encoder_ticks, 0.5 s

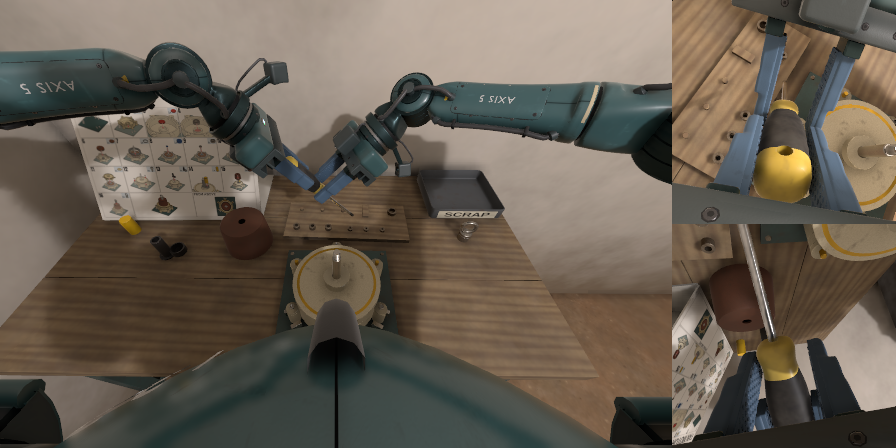R joints 97 29 -102 89 -41 53 116, 461 31 191, -20 72 -66, -97 -26 1, 36. L joints 108 46 -103 110 -68 49 -15, 457 58 224, 15 -59 -80, -96 -28 2, 32. Torso joints 386. Base. Head 0 49. Camera 108 0 491, 66 0 -75, 0 -100 0
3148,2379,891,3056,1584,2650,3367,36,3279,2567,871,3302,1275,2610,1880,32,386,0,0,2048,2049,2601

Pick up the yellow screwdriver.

3150,2385,895,3056,1587,2660,3361,52,3279,2567,871,3301,1275,2610,1879,0,386,0,0,2048,2049,2601
